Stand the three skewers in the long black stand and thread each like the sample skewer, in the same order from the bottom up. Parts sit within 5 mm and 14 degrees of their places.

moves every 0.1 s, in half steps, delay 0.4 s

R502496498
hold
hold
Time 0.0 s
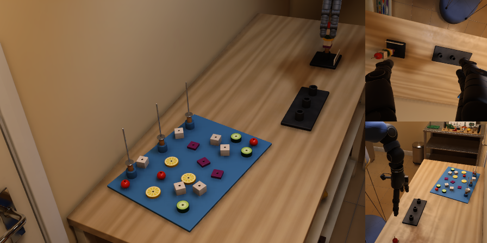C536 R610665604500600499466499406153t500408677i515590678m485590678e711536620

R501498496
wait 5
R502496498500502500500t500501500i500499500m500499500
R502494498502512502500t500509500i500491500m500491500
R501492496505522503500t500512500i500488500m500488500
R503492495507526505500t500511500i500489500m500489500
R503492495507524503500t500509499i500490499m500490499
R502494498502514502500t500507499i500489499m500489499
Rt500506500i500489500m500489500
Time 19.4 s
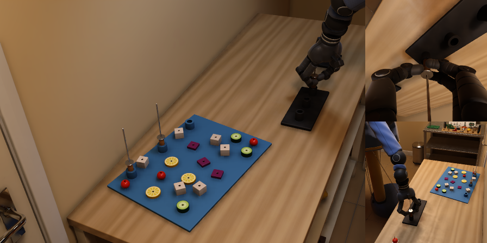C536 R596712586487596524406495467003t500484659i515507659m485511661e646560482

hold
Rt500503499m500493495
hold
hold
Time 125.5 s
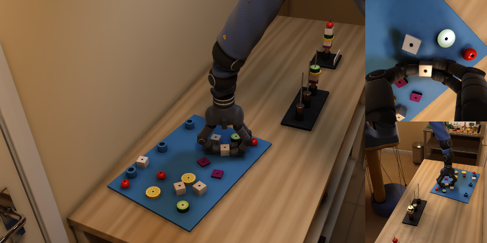C536 R515724514500600500600500494024t500475659i515521660m485521660e560543466

R502464498
R503458497e504484489
R511448504500502500500e507478486
R522440516500504500500e517476486
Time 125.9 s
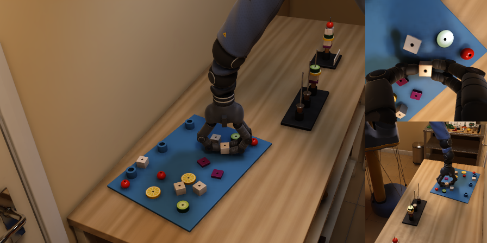C536 R515722514500600500600500494024t500475659i515521660m485521660e560542465

R542442534500506500500e530482496
R562450552500510500500e538488506
R573454562498512500500e541494512
R575456564500512500500
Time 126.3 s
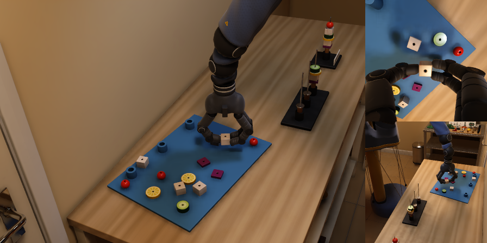C536 R516713515500600500600500493024t500475659i515521660m485521660e563536461

R575454564500512500500
R573452562500512500500
R575454562500512498500
R575454564502512498500
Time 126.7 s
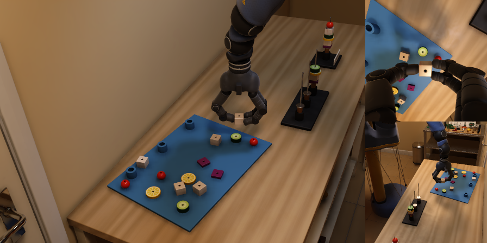C536 R529703526499600499599501486024t500475659i515521660m485521660e571531460

R575454564502512500500
R575454562500512500500
R575454562500512500500
R573456562502512498500
